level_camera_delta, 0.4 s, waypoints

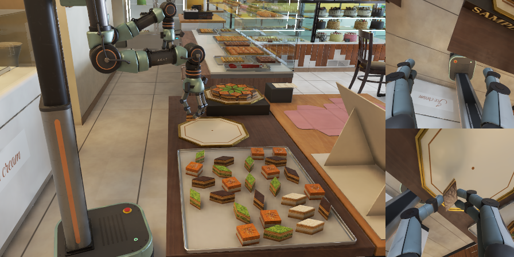R 4 465 1193, 0 100 0, 81 0 -59, 21, tips 0 -20 145, 12 20 147, -12 17 146. L -117 344 1641, 0 100 0, 35 0 -94, 126, tips 0 75 145, 12 -74 147, -12 -74 147. Base. Camera 546, 0 41 91, 100 -1 0

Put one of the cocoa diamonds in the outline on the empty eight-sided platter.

R566498561500566499484t500504499i500494498m500498500 L501500501 B500500500
